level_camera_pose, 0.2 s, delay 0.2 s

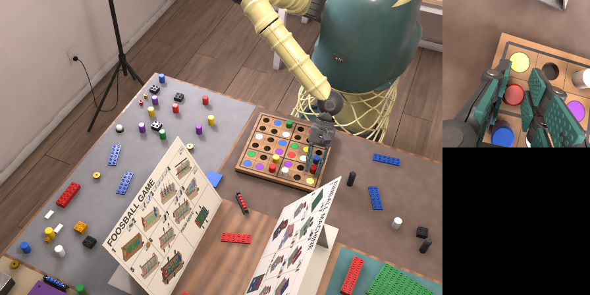R 317 1313 1047, -18 85 -49, -94 1 35, 23. Base. Camera 1373, 0 76 65, 100 1 0
R579828512482585451406501535023 B500500500

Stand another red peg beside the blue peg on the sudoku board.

R579828512482585451406500535034
